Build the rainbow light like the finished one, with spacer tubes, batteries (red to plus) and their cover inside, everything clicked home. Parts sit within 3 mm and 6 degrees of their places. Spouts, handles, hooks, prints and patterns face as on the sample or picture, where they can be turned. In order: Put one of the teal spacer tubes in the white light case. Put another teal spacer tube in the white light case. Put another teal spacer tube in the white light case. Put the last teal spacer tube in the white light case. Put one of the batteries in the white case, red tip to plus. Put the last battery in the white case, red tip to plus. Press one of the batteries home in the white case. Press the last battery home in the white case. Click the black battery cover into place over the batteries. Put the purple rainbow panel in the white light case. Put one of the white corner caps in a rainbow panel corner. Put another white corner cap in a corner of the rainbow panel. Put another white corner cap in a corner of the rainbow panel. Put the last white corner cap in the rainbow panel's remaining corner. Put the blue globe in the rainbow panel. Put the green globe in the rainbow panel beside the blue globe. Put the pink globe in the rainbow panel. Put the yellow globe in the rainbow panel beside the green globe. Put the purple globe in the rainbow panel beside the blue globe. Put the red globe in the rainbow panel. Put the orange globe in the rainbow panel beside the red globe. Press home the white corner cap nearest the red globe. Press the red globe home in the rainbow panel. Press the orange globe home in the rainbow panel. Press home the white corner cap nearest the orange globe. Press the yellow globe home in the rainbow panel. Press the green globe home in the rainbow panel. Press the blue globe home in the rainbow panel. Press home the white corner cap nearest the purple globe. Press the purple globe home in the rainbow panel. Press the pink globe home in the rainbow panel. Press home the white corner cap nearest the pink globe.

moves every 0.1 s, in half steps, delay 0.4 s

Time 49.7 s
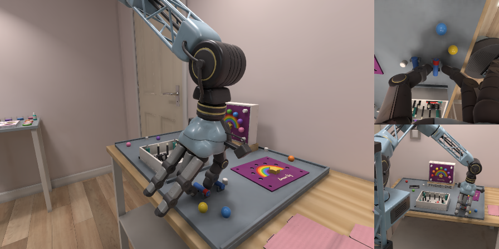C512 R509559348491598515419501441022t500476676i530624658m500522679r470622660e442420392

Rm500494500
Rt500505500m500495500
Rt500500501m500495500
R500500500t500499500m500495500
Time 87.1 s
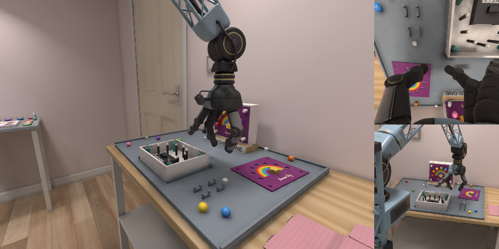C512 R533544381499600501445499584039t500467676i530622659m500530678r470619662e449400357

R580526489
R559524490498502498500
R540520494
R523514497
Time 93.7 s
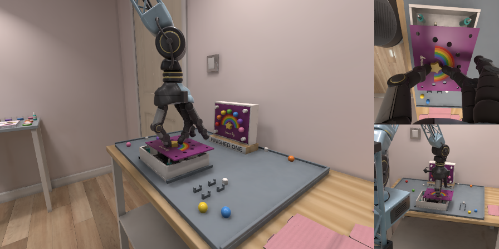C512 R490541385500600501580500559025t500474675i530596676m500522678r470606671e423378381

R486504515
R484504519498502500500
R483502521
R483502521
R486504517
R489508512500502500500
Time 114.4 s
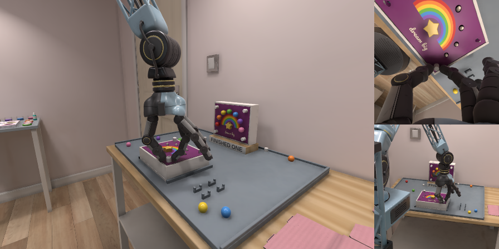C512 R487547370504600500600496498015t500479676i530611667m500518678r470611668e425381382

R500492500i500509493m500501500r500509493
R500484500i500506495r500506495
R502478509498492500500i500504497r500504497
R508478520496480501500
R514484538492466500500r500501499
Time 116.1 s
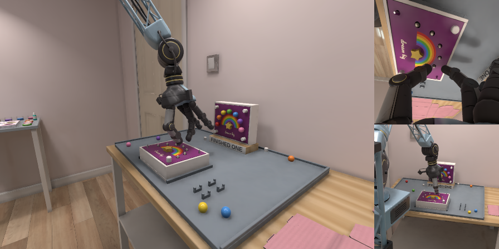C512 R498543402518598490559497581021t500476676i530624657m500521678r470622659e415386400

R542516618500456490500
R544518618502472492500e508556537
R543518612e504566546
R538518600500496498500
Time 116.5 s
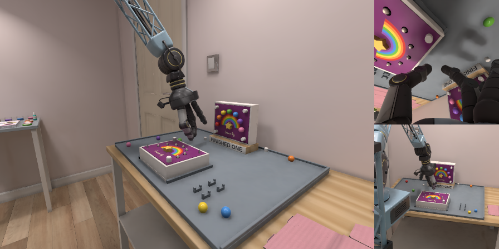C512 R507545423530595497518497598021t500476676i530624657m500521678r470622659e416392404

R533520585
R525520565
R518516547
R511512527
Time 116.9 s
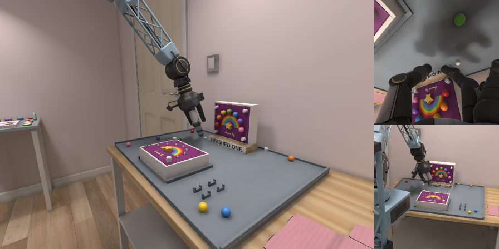C512 R515549447534594502502497600021t500476676i530624657m500521678r470622659e418405413

R506510511502500498500
hold
hold
hold
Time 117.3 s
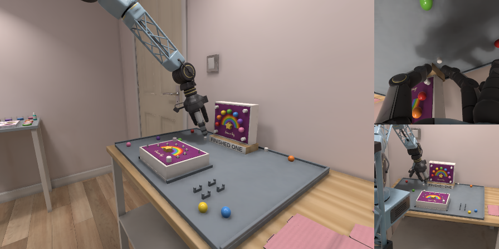C512 R520552459534594502501498600021t500476676i530624657m500521678r470622659e419413416

R500500500
hold
hold
hold
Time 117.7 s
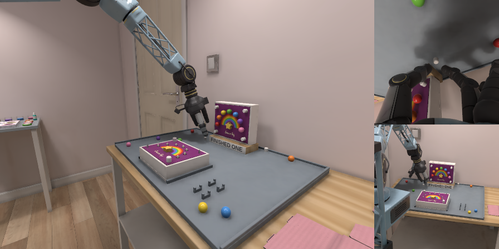C512 R521554460534594503501497600021t500476676i530624657m500521678r470622659e419415417

R500506498
R502514498
R502520498
R500522500
R500520500
R500516500
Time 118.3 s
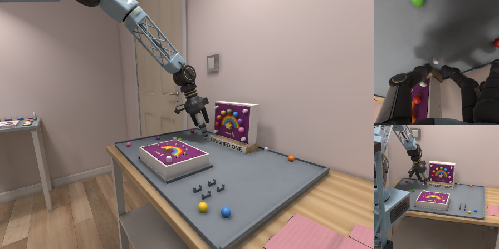C512 R521555460534594503501497600021t500476676i530624657m500521678r470622659e419416417

R500510500
hold
R500502500
hold
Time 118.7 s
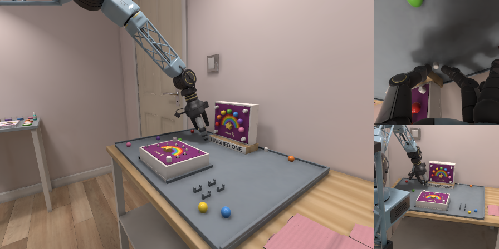C512 R521559460534594503501497600021t500476676i530624657m500521678r470622659e420419417

hold
Rt500503500m500496500r500503497
Rt500505500m500495500
R500502500m500495500
Rt500505500m500495500r500503497
Rt500505500m500495500
Rt500502500m500498500
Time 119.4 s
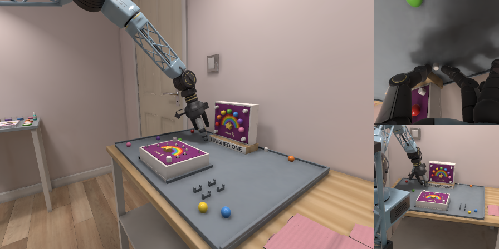C512 R521559460534594502501497600019t500477676i530624657m500520678r470622660e420419418

Rt500502499i500498502m500496498r500502498
Ri500494505m500495498r500499500
R500498500t500504499m500494498r500498501
R500492500i500495504r500499501
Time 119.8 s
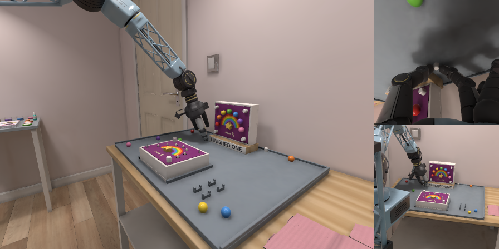C512 R521559460534594502501497600011t500481676i530624657m500515679r470621660e420419418

R498478498500502500500i500494504r500501499
R493462492500504500500i500494504
R478450479500508500500i500494504r500501499
R461448461500514500500r500498502
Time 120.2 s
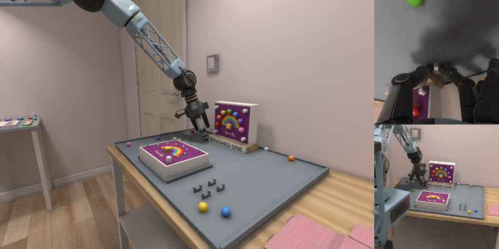C512 R521559460534594503501497600010t500481676i530619662m500514678r470615665e420419417

R443454443500522500500
R429460429500528500500
R421468421500532502500i500499501r500501499
R418472417498532502500
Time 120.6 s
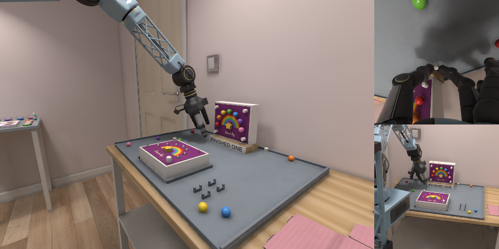C512 R518552457534594501505497600009t500482676i530612666m500515678r470617664e416409417

R416478414498534502500e430452513
R416482414498534502500r500498501
R414486414498534502500
R416490414498534502500r500497502
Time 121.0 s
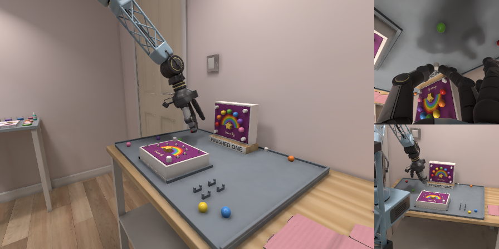C512 R504544443534594496524496597009t500482676i530611667m500515678r470615665e404395417

R416494416498534502500r500497502
R419498419498532502500
R426500425498530500500
R437504433498526500500
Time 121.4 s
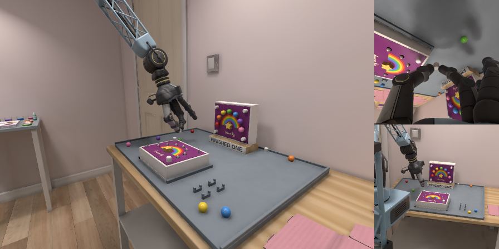C512 R487540425532594488546496589009t500482676i530611668m500515678r470613666e391386418

R448508448498520502500
R463510461498516502500
R477510475500510502500
R486510487500506502500
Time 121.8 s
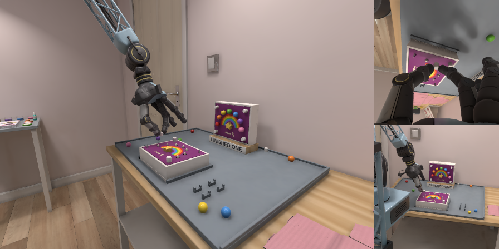C512 R471540409529594481564496577009t500482676i530611668m500515678r470611667e383381419

R495508495
hold
hold
hold
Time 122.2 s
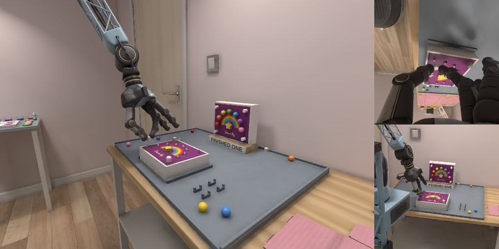C512 R464542402526594478571496570009t500482676i530611668m500515678r470611667e382381419

hold
hold
R500504498
R503510497
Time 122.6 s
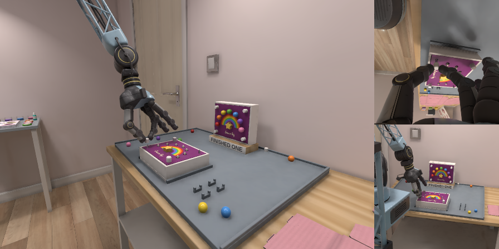C512 R463543402526594478572497570009t500482676i530611668m500515678r470611667e382381419

R502516498
R502518500
R500516500
R500512498
R500506498
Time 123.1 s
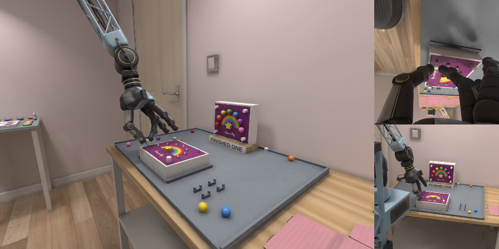C512 R464545401526594478572497570009t500482676i530611668m500515678r470611667e384383420

hold
R500502500
hold
hold
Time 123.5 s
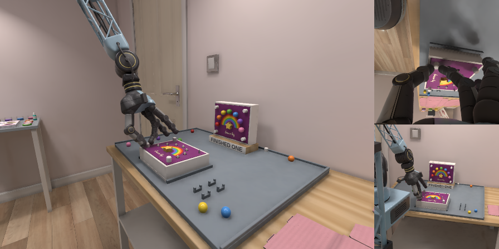C512 R464547401526594478572497570008t500482676i530611668m500514678r470611667e385384421

hold
Rt500502499m500498499
Rt500501500m500499500
Rt500499500m500501500
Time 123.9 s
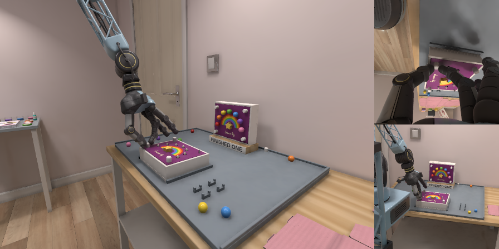C512 R464547401526594478572497570008t500482676i530611668m500514678r470611667e385384421

hold
Rt500498500m500501500
Rt500498500m500501500
Rt500494500i500501499m500505500r500501499
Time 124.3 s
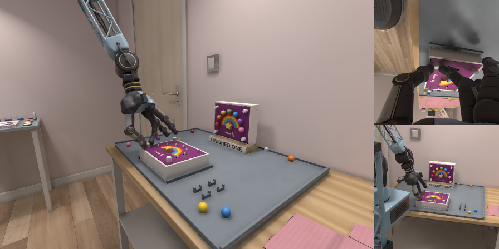C512 R464547401526594478572497570009t500482676i530611668m500515679r470611667e385384421

Rt500491500i500507495m500510499r500507495
Rt500489500i500510492m500511500r500510493
Rt500489500i500510492m500511500r500510492
Rt500489500i500507494m500510500r500506495
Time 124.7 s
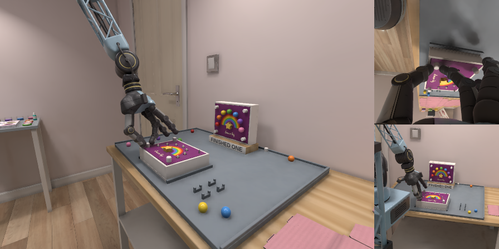C512 R464547401526594478572497570014t500480676i530611668m500517678r470611667e385384421

Rt500489500i500505496m500511500r500503497
Rt500488500m500511500r500503497
Rt500488500m500512500r500505496
Rt500488500m500512500
